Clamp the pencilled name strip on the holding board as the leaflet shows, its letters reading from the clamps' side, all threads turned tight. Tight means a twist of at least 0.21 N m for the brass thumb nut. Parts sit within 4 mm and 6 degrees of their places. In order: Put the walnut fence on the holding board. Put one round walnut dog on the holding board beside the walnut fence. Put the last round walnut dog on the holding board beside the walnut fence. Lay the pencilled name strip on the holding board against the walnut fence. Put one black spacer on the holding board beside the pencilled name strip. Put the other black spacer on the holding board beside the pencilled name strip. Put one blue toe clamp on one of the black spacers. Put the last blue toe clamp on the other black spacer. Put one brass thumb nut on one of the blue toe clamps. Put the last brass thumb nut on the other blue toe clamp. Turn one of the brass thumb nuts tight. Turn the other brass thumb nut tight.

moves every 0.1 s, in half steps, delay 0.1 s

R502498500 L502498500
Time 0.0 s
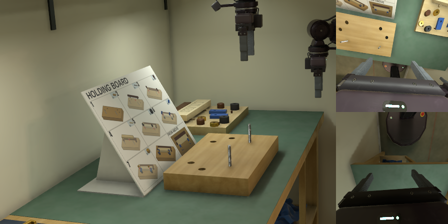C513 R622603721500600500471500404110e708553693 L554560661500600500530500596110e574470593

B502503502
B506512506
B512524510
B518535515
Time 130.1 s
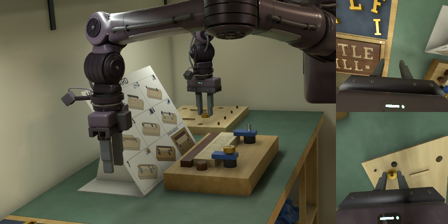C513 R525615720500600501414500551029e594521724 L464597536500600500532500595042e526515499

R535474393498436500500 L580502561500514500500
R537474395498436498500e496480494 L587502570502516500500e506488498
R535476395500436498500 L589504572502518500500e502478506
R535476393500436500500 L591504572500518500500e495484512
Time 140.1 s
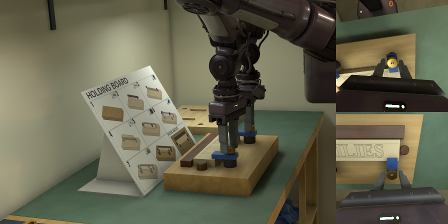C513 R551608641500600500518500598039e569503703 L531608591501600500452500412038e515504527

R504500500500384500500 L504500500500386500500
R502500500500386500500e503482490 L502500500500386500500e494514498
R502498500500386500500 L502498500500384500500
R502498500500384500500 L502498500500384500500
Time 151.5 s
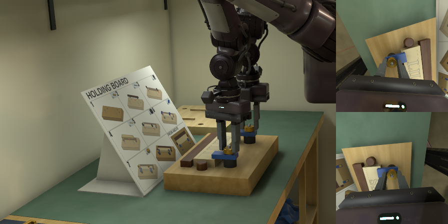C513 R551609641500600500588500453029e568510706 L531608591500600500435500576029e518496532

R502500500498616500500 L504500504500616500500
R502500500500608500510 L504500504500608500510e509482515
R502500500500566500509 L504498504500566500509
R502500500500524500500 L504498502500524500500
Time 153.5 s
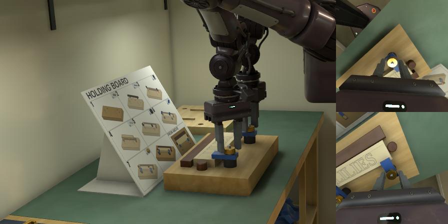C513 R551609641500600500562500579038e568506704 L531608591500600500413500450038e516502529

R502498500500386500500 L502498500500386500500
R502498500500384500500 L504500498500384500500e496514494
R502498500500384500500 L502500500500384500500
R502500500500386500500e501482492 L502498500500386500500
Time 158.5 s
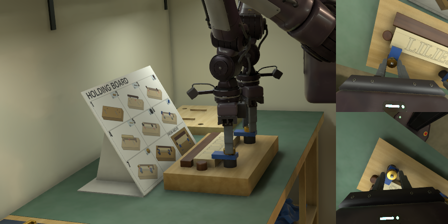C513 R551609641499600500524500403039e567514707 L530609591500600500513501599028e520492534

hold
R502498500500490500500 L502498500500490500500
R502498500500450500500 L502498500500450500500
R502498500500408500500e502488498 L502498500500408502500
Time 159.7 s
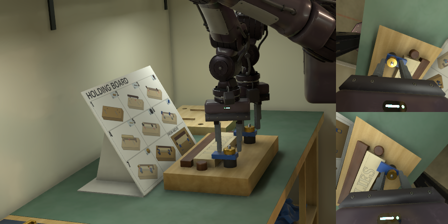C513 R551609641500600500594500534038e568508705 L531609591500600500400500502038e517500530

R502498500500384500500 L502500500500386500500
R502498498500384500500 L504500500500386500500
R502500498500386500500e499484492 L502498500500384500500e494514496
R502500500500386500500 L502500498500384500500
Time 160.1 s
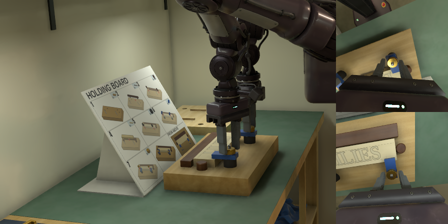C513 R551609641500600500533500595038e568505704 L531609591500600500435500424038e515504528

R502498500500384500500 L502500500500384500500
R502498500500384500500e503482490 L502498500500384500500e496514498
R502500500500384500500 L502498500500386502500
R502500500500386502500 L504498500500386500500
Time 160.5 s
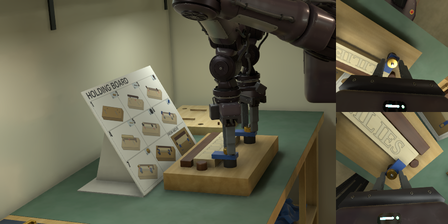C513 R551609641500600500448500585038e568501701 L531609591500600500518500402038e514507527

R502498500500386500500e503482490 L502500500500384500500e496514498
R502498500500384500500 L502500500500384500500
R502498498500384500500 L502500500500386500500
R502498500500386500500e501482488 L502498500500386500500e496512498
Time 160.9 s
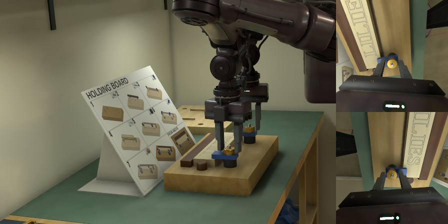C513 R551609641500600500401500514038e569497699 L531609591500600500587500451038e513511526

R502500500500386500500 L502498500500384500500
R504500500500384500462 L502498500500384500461
R504500500500384500500e503482486 L502500500500384500500e498512498
R502498500500392500500 L502500500500392500500
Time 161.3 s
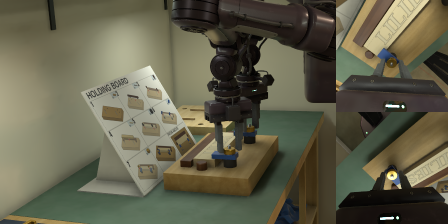C513 R551609641500600500426500433038e569493696 L531609591500600500593500536038e512514525

R502498500500434500500 L502498500500434500500
R502498500500478500500 L502498500500478500500
hold
hold
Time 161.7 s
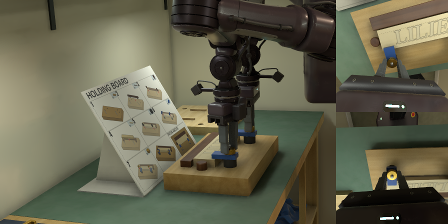C513 R551609641500600500469500405029e570491695 L530609591500600500563500577029e512515525

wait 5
R504498502
hold
hold
R504498502500546500500 L504500502500546500500
R504498502500590500500 L504500502500592500500e502488504
R504498502500606500500e497514510 L504500502500606500500
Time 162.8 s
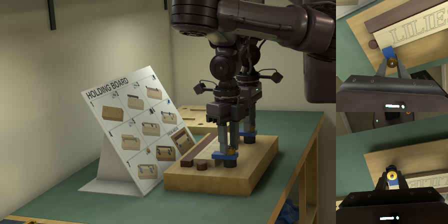C513 R551609641500600500447500415029e570492695 L531609591500600500580500560028e512515525

R504498502500608500500 L504500502500606500500
R504498502500608500500 L504498502500606500500
R504498502500610500500 L504498500500608500500e504488504
R504498502500610500500e499514508 L502498500500608500500
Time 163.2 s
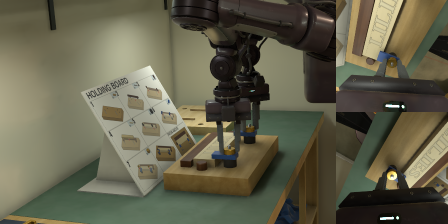C513 R551609641500600500402500480029e569495698 L531609591500600500599500483028e513512526

R504498502500608500500 L502498502500608500500
R504498502500608500500 L502498502500606500500
R504498502500608500500 L502498502500606500500e505484510
R506498502500608500500 L502498502500608500500
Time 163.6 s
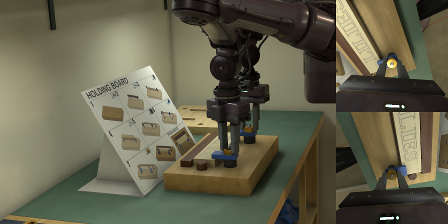C513 R551609641500600500418500558029e569499700 L531609591500600500555500417028e513510526

R506498502500610500500e501510510 L502498502500608500500
R506498502500610500500 L502498502500606500500
R506498502500608500500 L502498502500606502500e505482510
R506498502500608500500 L502498502500608502500
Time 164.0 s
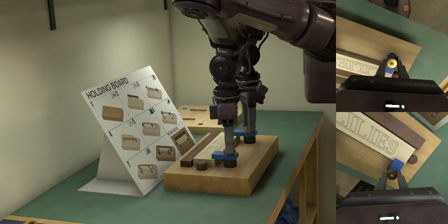C513 R550609641499600500487500599029e568502702 L531609591500600500477500403028e514507527

R506496502498608500500 L502498504500608500500
R506496500498610500500e501514508 L502498504500610500500
R504498502500610500500 L504498502500608500500
R502498502500608500500 L504498502502608500500e508484503
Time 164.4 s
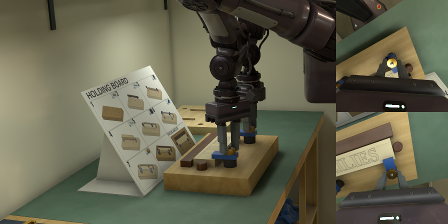C513 R551609641499600500564500577029e568506704 L531609591499600499413499451029e515503529

R502500502500610500500 L504498502500608498500
R504500502500610500500e498512504 L504498502500608500500
R504500502500600500500 L502498502500602500500
R504500502498564500500 L502498500500564500500
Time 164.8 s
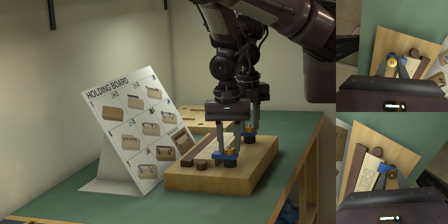C513 R551609641499600500600501507030e568509705 L531609591500600500404500529029e517500530

hold
L502498500500504500500
hold
R504500500502500498515 L502498500500502500515
hold
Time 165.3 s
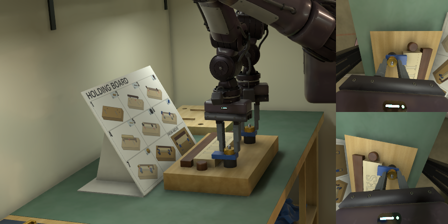C513 R551609641499600500599501488029e568510706 L531609591500600500411500545028e517499531

hold
hold
hold
hold
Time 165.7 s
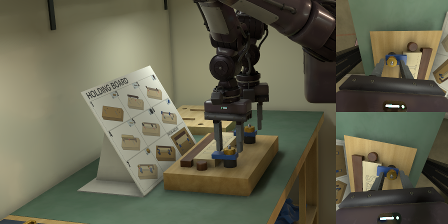C513 R551609641500600500599500488044e568510706 L531609591500600500411500546043e517499531

R502496498 L502498498
R502490500 L502492498
R502482500 L502482498
R502470500 L502470500
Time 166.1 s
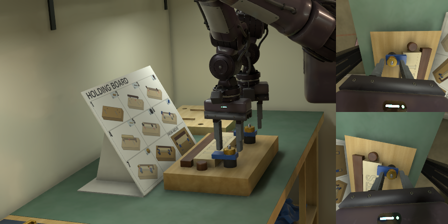C513 R551608641500600500599500488044e568509706 L531608591500600500411500546043e517498530

R502462500 L502462500
R503450508e531472512 L499450490e524474472
R504442524500500500516e548466521 L494442474500500500516e535472451
R506448552e574464533 L484448445
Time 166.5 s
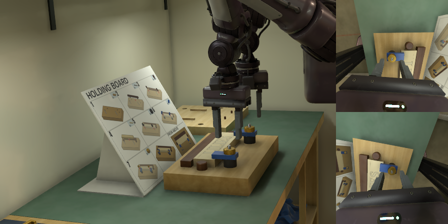C513 R551598643500600500599500488044e572505707 L530598590500600500411500546043e521494526

R507460574e589480542 L477460421
R505472578e585496540 L476472417
R505480570500500500500e574496527 L479480427
R502486552e551496516 L484486447
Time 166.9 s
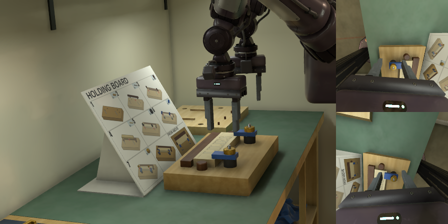C513 R552590658500600500599500488060e591500716 L525590574500600501411500546059e532495506

R502490534 L490492467
R501496518 L495496482
hold
hold
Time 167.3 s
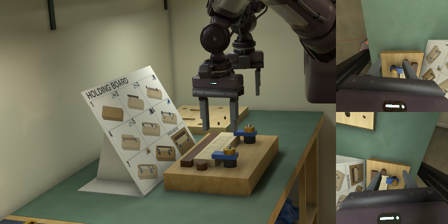C513 R552589664500600500599500488060e599501719 L523589567500600500411500546059e537499497

hold
hold
hold
hold
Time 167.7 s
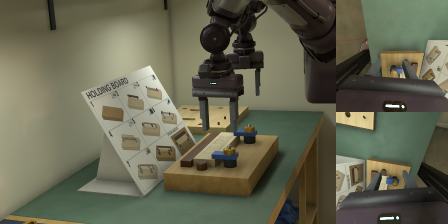C513 R552589664500600500599500488060e599501719 L523589567500600500411500546059e537498497

hold
hold
hold
hold
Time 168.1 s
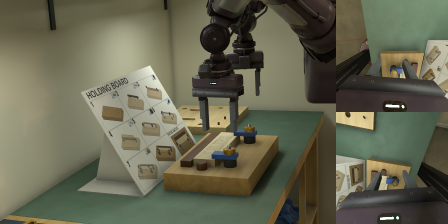C513 R552589664500600500599500488060e599501719 L523589567500600500411500546059e537498497

done
